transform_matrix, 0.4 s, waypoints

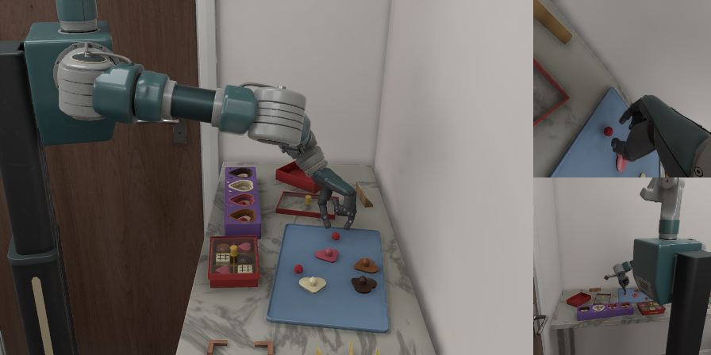R 591 -110 47, -13 -32 -94, 92 -38 0, 17, tips 15 25 124, 15 70 125, 6 44 74, -10 40 66, -22 39 59. Base. Camera 97 -1210 716, 25 87 -42, 96 -27 1
matrix: 0.358 0.925 -0.130 0.591 0.866 -0.381 -0.323 -0.110 -0.348 0.003 -0.937 0.047; gripper: 0.017; thumb: 0.015 0.025 0.124; index: 0.015 0.070 0.125; middle: 0.006 0.044 0.074; ring: -0.010 0.040 0.066; little: -0.022 0.039 0.059
base: 0.000 0.000 0.000

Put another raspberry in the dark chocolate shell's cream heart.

matrix: 0.099 0.995 0.004 0.591 0.995 -0.099 0.019 -0.112 0.019 0.002 -1.000 0.053; index: 0.015 0.069 0.125; ring: -0.010 0.040 0.065
